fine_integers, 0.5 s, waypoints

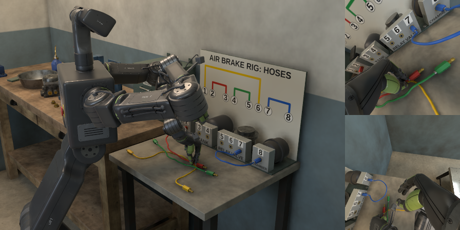R 395 -178 290, 38 44 -81, 18 -90 -40, 16, tips 15 31 124, 24 62 126, 6 62 125, -10 40 66, -21 39 60. L 443 -1 16, 0 0 -100, -89 -45 -1, 0, tips 16 -37 125, 25 -51 126, 7 -52 126, -10 -40 63, -21 -39 56. Base. Camera -144 -1430 816, 31 88 -36, 94 -33 -1
39503,-17830,29020,-26255,-1206,-5874,1588,1496,3124,12445,2357,6200,12555,641,6225,12517,-1011,4007,6580,-2118,3935,5953,44308,-140,1577,-26738,16386,-15,0,1586,-3694,12502,2484,-5143,12610,658,-5237,12581,-1010,-3995,6290,-2073,-3938,5635,0,0,0

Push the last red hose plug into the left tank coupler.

39538,-17779,29019,-26261,-1211,-5874,1613,1490,3096,12437,2315,6350,12499,650,6354,12523,-1016,3997,6574,-2161,3939,5970,44272,930,2663,-26744,16395,13,0,2299,-8727,9285,1479,-2462,11115,355,-2835,10977,-999,-4092,5760,-2106,-4065,5252,0,3,5
